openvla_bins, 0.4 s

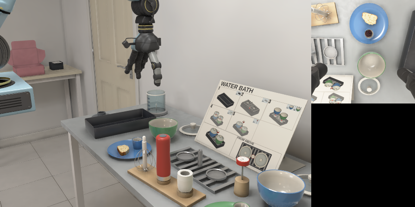R -34 -107 1249, 2 96 29, -52 -24 82, 126, tips 0 -77 176, 30 121 161, 0 73 178, -30 121 161. Camera 571, -2 -96 -29

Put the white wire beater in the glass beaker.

126 156 97 129 157 137 168 128 135 128 128 128 128 128 117 128 128 128 128
